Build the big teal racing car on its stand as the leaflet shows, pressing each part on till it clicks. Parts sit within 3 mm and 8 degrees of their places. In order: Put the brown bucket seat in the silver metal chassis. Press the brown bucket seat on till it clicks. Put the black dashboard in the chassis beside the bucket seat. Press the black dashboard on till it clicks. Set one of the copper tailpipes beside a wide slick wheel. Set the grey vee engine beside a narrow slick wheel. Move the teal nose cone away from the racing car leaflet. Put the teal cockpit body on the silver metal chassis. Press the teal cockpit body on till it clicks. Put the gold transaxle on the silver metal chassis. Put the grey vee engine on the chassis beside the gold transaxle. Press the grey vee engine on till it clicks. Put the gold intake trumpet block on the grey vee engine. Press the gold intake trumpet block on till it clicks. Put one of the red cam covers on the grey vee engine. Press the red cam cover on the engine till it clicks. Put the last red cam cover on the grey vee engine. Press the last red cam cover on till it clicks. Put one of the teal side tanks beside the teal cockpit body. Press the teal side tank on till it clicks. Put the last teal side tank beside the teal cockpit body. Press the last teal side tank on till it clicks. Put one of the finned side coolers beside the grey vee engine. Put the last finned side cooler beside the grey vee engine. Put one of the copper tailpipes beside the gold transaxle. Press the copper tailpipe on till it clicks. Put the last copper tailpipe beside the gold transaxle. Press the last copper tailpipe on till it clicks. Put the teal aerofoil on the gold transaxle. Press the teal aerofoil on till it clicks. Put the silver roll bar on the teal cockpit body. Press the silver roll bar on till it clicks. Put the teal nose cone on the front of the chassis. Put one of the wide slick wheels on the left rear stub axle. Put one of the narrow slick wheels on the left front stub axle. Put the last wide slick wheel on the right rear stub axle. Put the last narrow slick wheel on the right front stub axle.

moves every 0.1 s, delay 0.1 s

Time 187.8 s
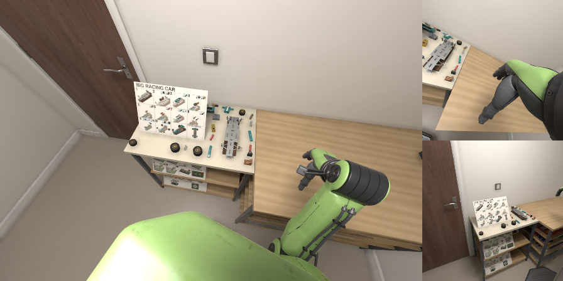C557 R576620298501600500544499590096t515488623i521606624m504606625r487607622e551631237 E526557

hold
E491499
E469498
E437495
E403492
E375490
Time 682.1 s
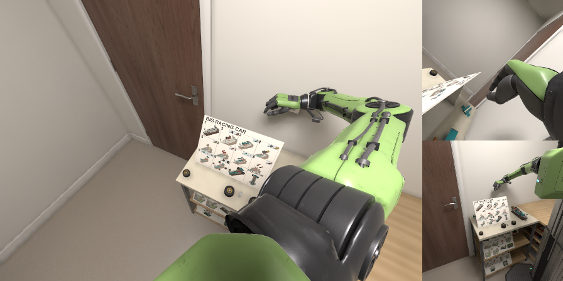C552 R566624388453584526416448517000t515537624i516557625m506544574r490540566e596565312 E462552

hold
R500502500
R500507500e500507500
R499513500e500514500
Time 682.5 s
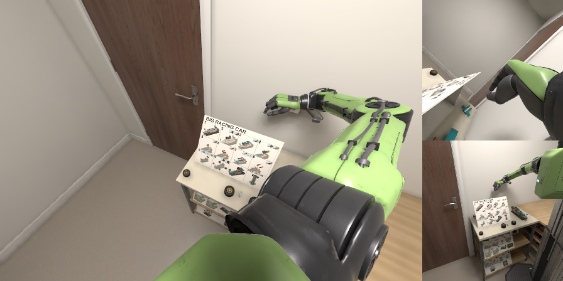C552 R566624388453584526416448517000t515537624i516557625m506544574r490540566e596565312 E462552

R500518500e500519500
R500522501e500521500
R500527500e501525499
R500528500e501526499
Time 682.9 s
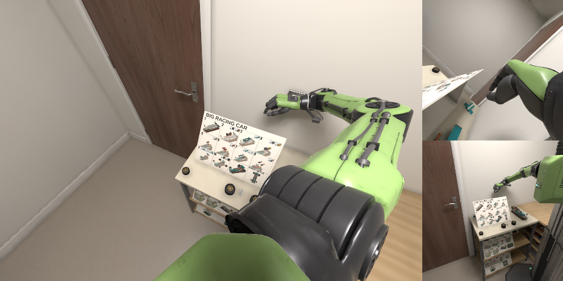C552 R566625387453584526416448517000t515537624i516557625m506544574r490540566e596565312 E462552

R500526500e500525499
R500524501e500524500
R500523501e500523500
R500524501e500523500
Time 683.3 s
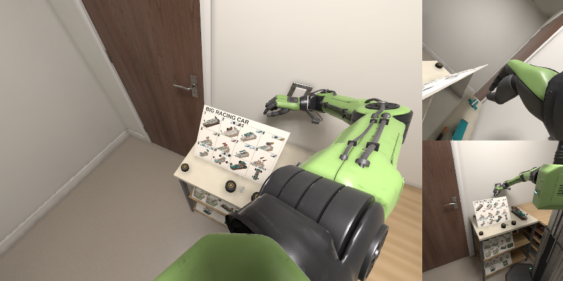C552 R566625387454584527416448517000t515537624i516557625m506544574r490540566e596565312 E462552

R500524501e500524500
R500524501e500523500
R500525501e500524500
R500524501e500523500
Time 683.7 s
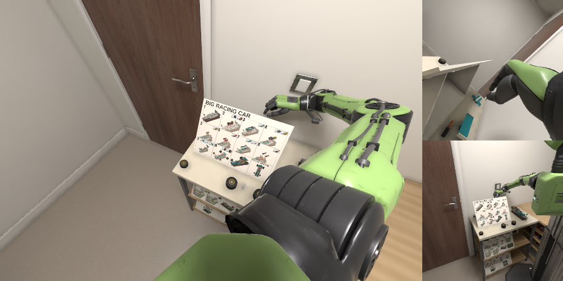C552 R566625388454584527416448517000t515537624i516557625m506544574r490540566e596565311 E462552

R500524500e500523500
R500523501e500523500
R500524501e500524500
R500524501e500523500
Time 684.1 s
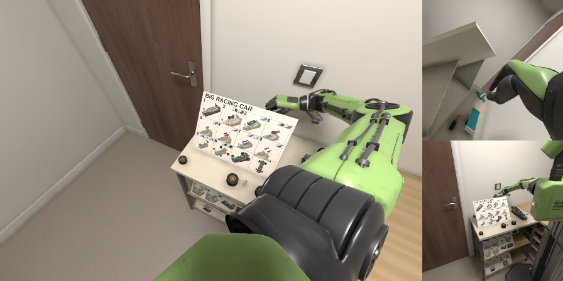C552 R566625387454584527416448517000t515537624i516557625m506544574r490540566e596565312 E462552

R500524501e500523500
R500522501e500522500
R500517500e499521501
R500511500e499514501
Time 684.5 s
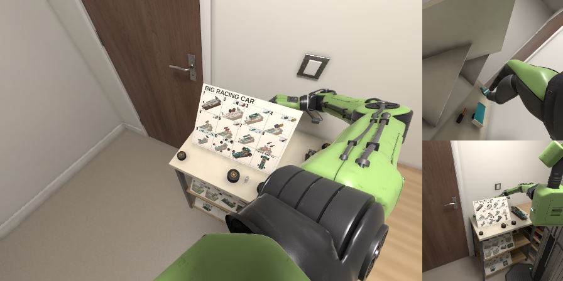C552 R566624388453584526416448517000t515537624i516557625m506544574r490540566e596565312 E462552

R500505500e500507501
hold
hold
hold
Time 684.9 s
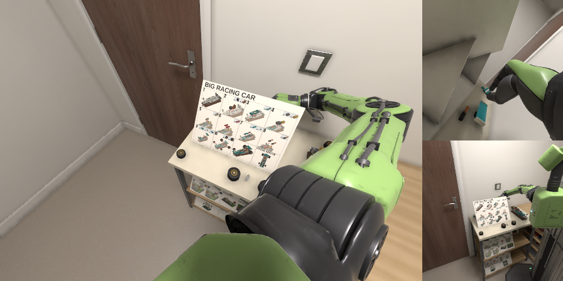C552 R566624388453584526416448517000t515537624i516557625m506544574r490540566e596565312 E462552

R499501500
hold
R498502500499502500500
R496505502497504501500
R493508503495506501500
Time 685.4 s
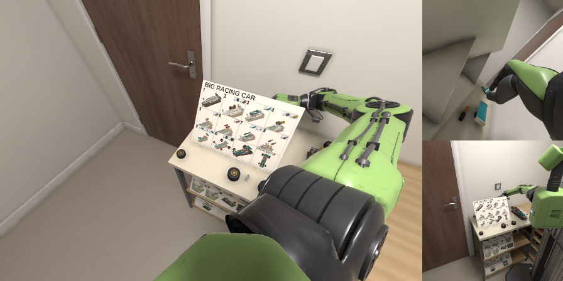C552 R566625388453585526416448519000t515537624i516557625m506544574r490540566e596566312 E462552

R490510504493507501500
R490509504493508501500
R491509503495507501500
R494507503496506501500
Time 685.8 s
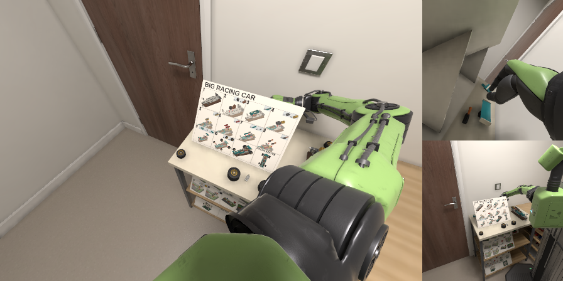C552 R562628389454586523420449532000t515537624i516557625m506544574r490540566e596566311 E462552

R495505502497505501500
hold
hold
hold
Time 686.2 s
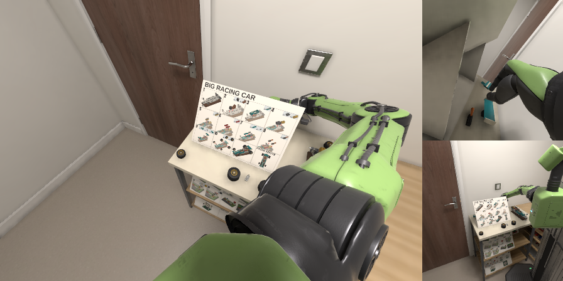C552 R560630390455586522422450538000t515537624i516557625m506544574r490540566e596567311 E462552

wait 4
R500500500
R500505500e500505500
R500514500e500514500
R500523500e500521500
R500527500e500525499
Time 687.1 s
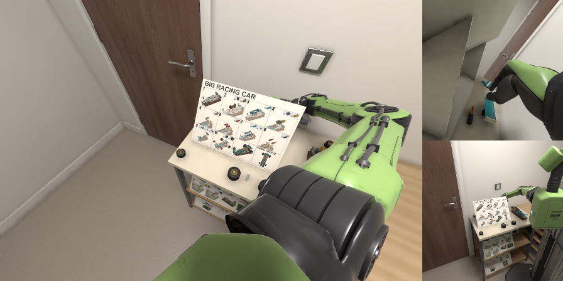C552 R561630390455586522422450538000t515537624i516557625m506544574r490540566e597568311 E462552

R500528500e500526499
R500526500e500524499
R500525501e500524500
R500522501e500522501
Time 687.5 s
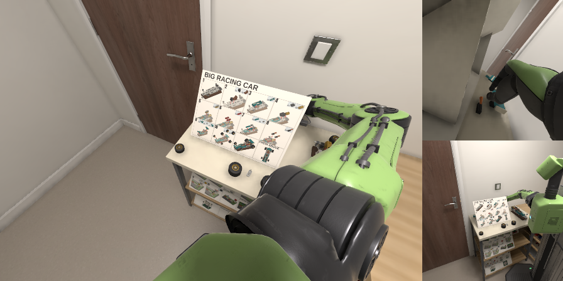C552 R561631390455586523422450538000t515537624i516557625m506544574r490540566e597569310 E462552

R500515501e499518502
R500506501
hold
hold
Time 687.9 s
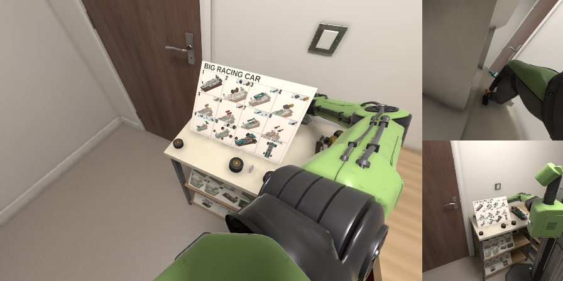C552 R561630390455586522422450538000t515537624i516557625m506544574r490540566e596567311 E462552

hold
hold
hold
R500501499
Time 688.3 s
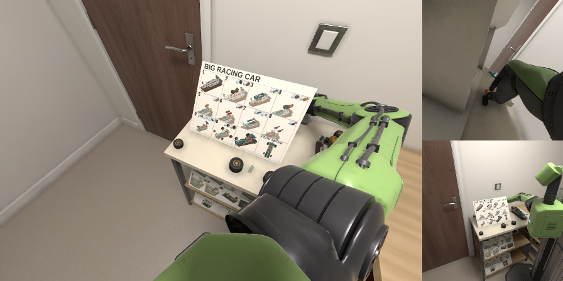C552 R561630390455586522422450538000t515537624i516557625m506544574r490540566e596567311 E462552

R500502499
R500503500e500503500
R500503500e500505502
R500504500e500506502
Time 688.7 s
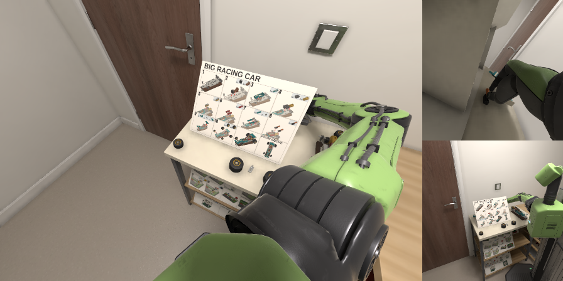C552 R561630390455586522422450538000t516539623i516557625m506544574r490540566e596567311 E462552

R499505500t499496501e500505501
R500500500t499495502e500500500
Rt499492502
Rt499492502
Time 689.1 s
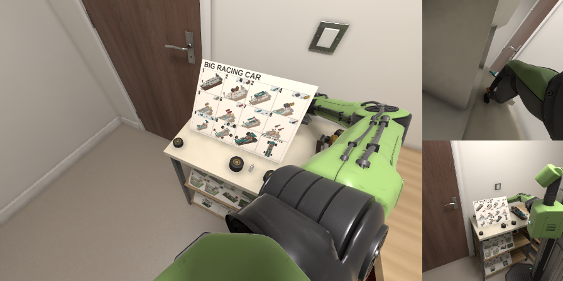C552 R561630390455586522422450538000t515539624i516557625m506544574r490540566e596567311 E462552

Rt499493502
hold
Rt500492502
R504500499t500492502
R507499498499499500500
R510499497t500492502
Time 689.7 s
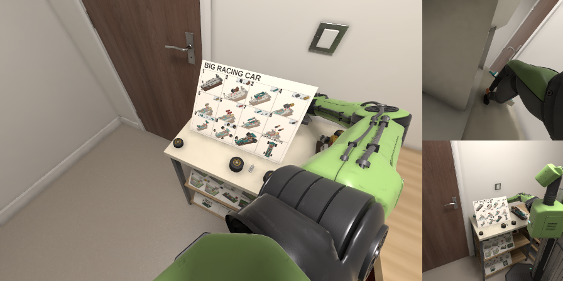C552 R562629390455586522422450537000t515538624i516557625m506544574r490540566e597567311 E462552

R510500496500499501500
R510501496
R510501496t500494501
R510501496499499500500
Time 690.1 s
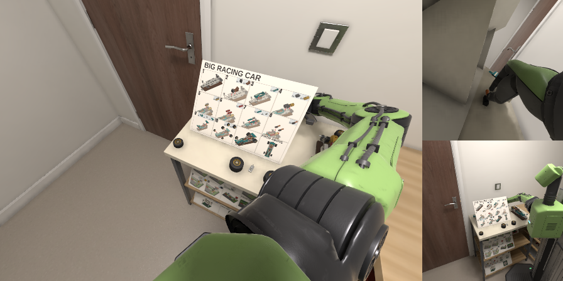C552 R566629389454586521422449536000t515535625i516557625m506544574r490540566e597567311 E462552

R511501496
R510501496
R510502496t500496501
R510502495
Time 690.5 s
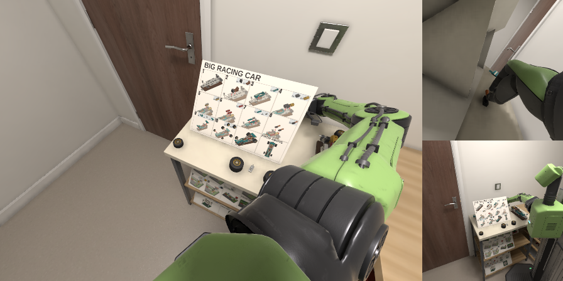C552 R570629387453586520422449536001t515535625i516557625m506544574r490540566e597568310 E462552

R511502495
R511501495
R510501496
R510501496
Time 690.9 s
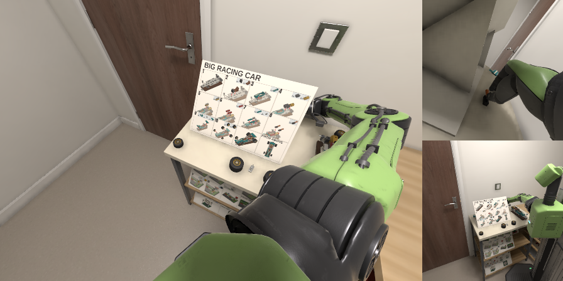C552 R574629385453586520422449536000t515535625i516557625m506544574r490540566e597568310 E462552

R510501495t499496500
R510501495
R510501495t499497500
R510501495
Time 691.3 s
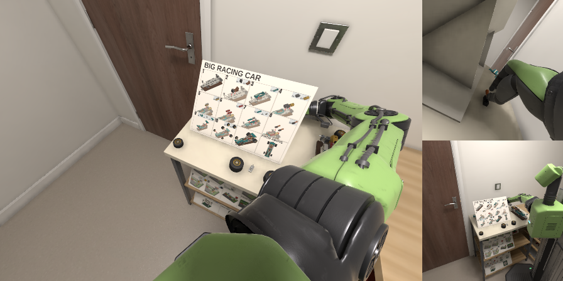C552 R578629384453586520422449536001t515535624i516557625m506544574r490540566e597569309 E462552

R510501496
R509501496
R509500496t500498501
R510500496
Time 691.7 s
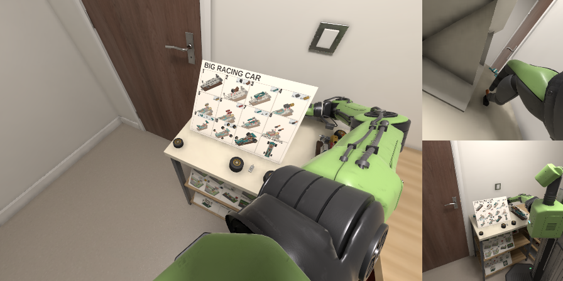C552 R582629382453586520422449536000t514535624i516557625m506544574r490540566e597570309 E462552

R510500496500501500500
R509501496
R509500495
R509501495t501498501
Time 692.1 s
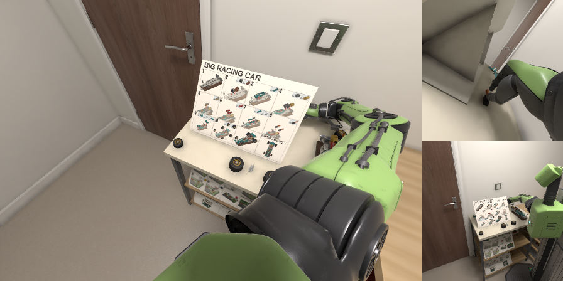C552 R586629380454586521422449537000t515536624i516557625m506544574r490540566e597571308 E462552

R509501497501501499500
R506500498
R502500499500500500500
hold
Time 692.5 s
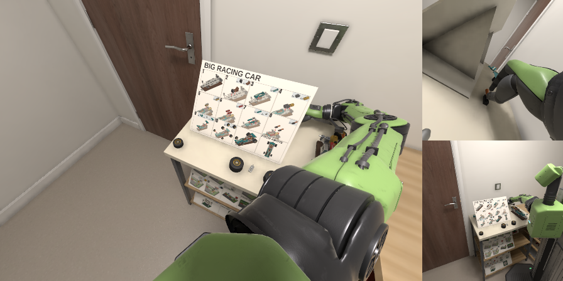C552 R589630379454586522422449537000t516536625i516557625m506544574r490540566e597571308 E462552

hold
hold
R499496500e500494499
R499488500t499497500e500486499
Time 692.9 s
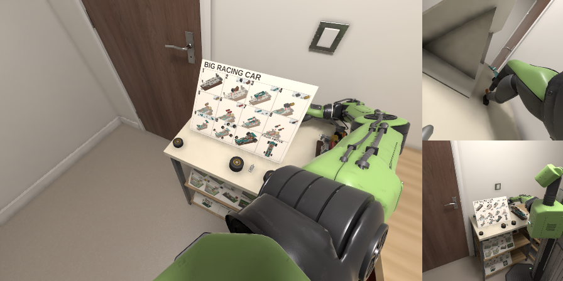C552 R589629379454586522422449537000t516536625i516557625m506544574r490540566e597570308 E462552

R499480500t499499500e500480500
R500477499t500502499e500478500
R500480499e500479500
R500488500e500486499
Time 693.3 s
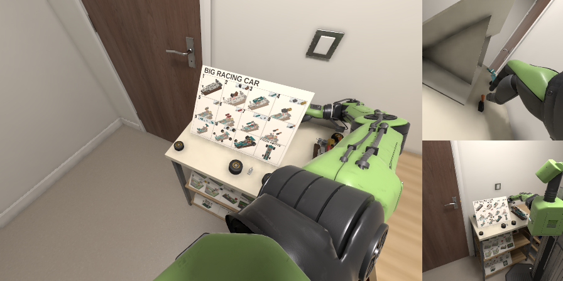C552 R589629379454586522422449537001t515535625i516557625m506544574r490540566e597570308 E462552

Rt500501500
hold
hold
hold
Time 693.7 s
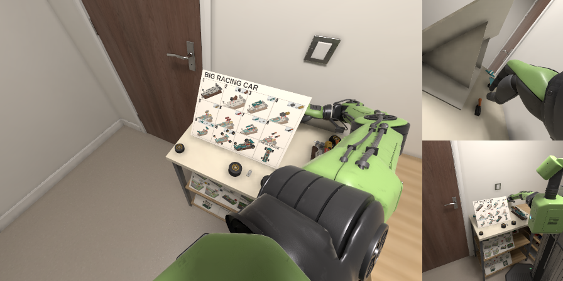C552 R589629379454586522422449537000t515536624i516557625m506544574r490540566e597571308 E462552

hold
R499497500
R500491500e500491500
R500482500e500483500
R499475499e500476500
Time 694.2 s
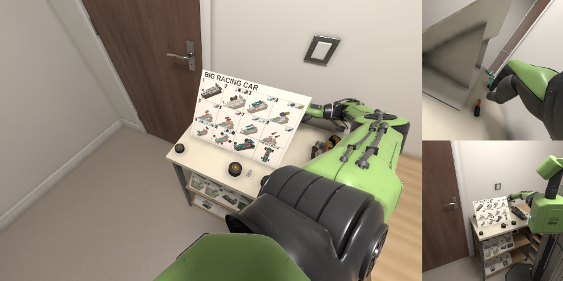C552 R589629379454586521422449537000t515536624i516557625m506544574r490540566e597569308 E462552

R499473499e500475501
R499474499e500476501
R499475499e500476500
R499477499e500477500
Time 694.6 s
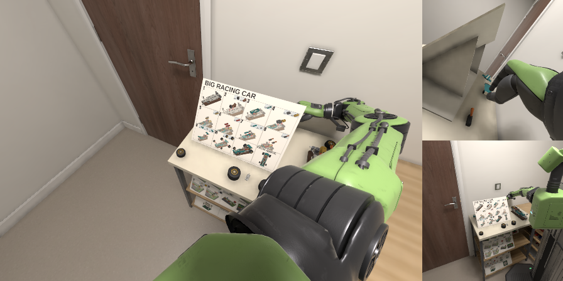C552 R589628379454586521422449537000t515536624i516557625m506544574r490540566e597569308 E462552

R499482499e500479499
R499490499e501487498
hold
hold
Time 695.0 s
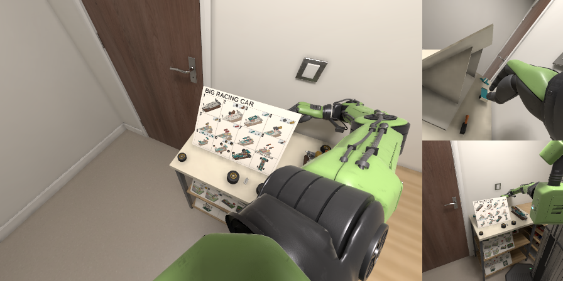C552 R589629379454586522422449537000t515536624i516557625m506544574r490540566e598571308 E462552

R501500501
hold
Rt500498500i500502500
R499502501500500497500t500489500i499510500
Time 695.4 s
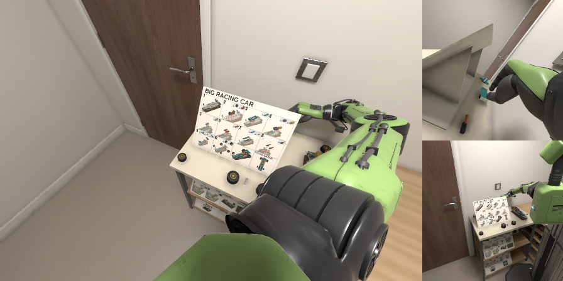C552 R589629379454586522422449537000t515536624i516558625m506544574r490540566e597571308 E462552

R499507504499500494500t500481500i499519500
R498512505498500489500t500476500i499524500
R497516506497500486500
R496519506497499484500
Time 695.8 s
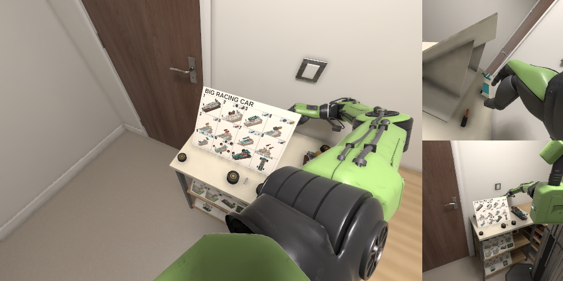C552 R588634381467592519416461538034t515513625i515581625m506544574r490540566e598567309 E462552

R496521504498499483500
R497523501498498483500
R497523499497498484500
R497522497498498485500
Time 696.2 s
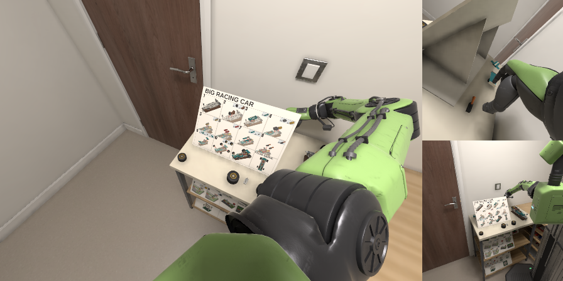C552 R588644381489598516409484537039t515510625i515584625m506544574r490540566e597561312 E462552

R497519496498498487500
R497515496498498490500
R498511496499498493500
R499507497500499496500
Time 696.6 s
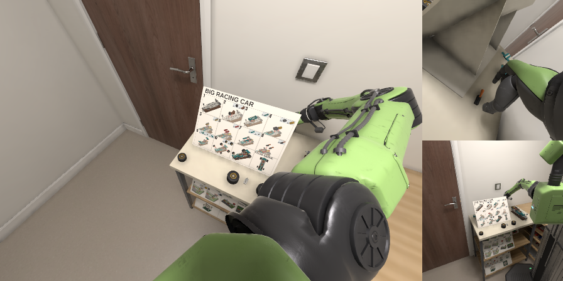C552 R588651380503599513406499535039t515510625i515584625m506544574r490540566e595558314 E462552

hold
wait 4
R499499501
hold
hold
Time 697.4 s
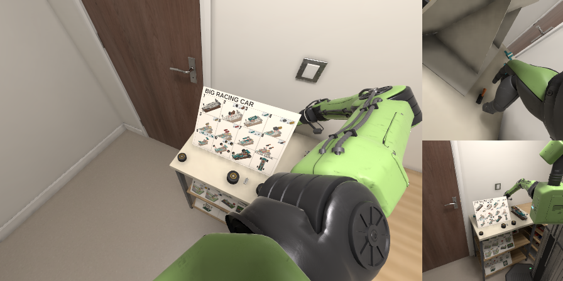C552 R587651380505599514406500535039t515510625i515584625m506544574r490540566e595557315 E462552

hold
hold
R500506500e499506501
R500515500e500515501
R500523500e500522500
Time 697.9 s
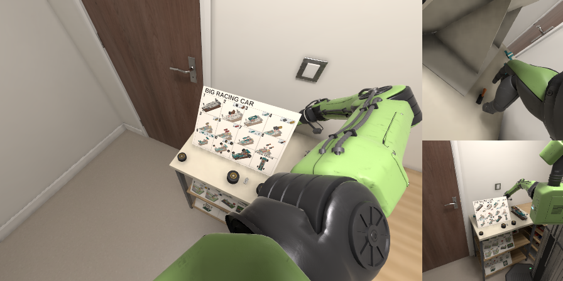C552 R587651380505599513406500535039t515510625i515584625m506544574r490540566e595557315 E462552

R500524501e500523500
R500521500e499521501
R500513500e499514501
R500504500
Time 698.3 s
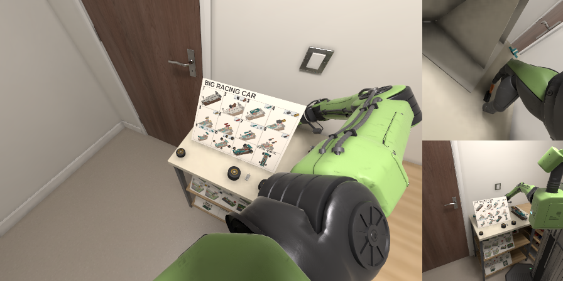C552 R587651380505599513406500535039t515510625i515584625m506544574r490540566e595557315 E462552

hold
hold
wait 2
Rt500506500i500495500
hold
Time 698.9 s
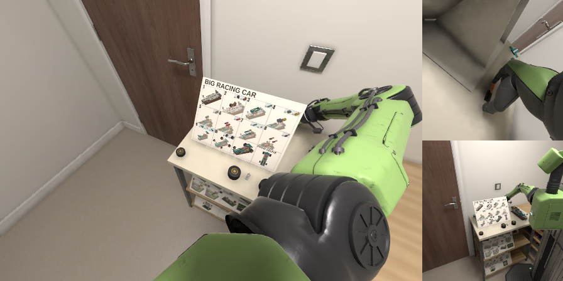C552 R587651380505599513406500535039t515510625i515584625m506544574r490540566e595557315 E462552

Ri500495500
Rt500504500i500495500
Rt500503500i500495500
Rt500503500i500495500
